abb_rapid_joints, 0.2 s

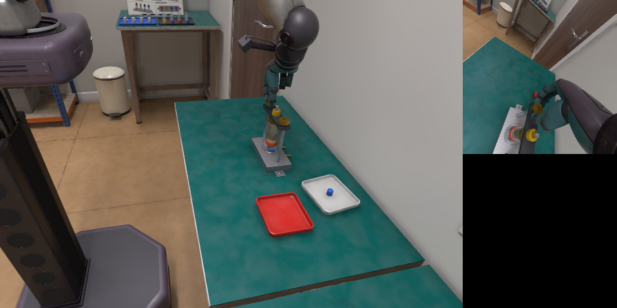R joints -3 62 -27 79 -110 -67 46, 588 -16 149, 1 -1 -100, 20 98 -1, 18, tips 16 29 124, 23 63 125, 6 62 125, -9 41 57, -21 41 52. Torso joints 821. Base. Camera 306 -677 485, 21 78 -59, 97 -23 5
MoveAbsJ [-2.8,62.1,-26.6,79.5,-109.8,-67.0,45.7], vmax, fine, tool0;
g_MoveTo 18.2;
Set_thumb [16.2,29.4,124.4];
Set_index [23.4,63.1,124.7];
Set_middle [5.8,61.9,124.9];
Set_ring [-9.5,40.8,57.5];
Set_little [-21.4,40.6,52.0];
Set_torso [821.0];
Set_base [0.0,0.0,0.0];

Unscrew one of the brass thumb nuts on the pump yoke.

MoveAbsJ [-2.5,70.2,-26.6,60.4,-127.7,-86.5,30.3], vmax, fine, tool0;
g_MoveTo 3.2;
Set_thumb [16.1,53.4,115.8];
Set_index [21.8,54.0,122.5];
Set_middle [5.7,54.1,121.7];
Set_ring [-10.5,41.8,56.5];
Set_little [-21.1,40.7,51.7];
Set_base [0.0,0.2,0.0];
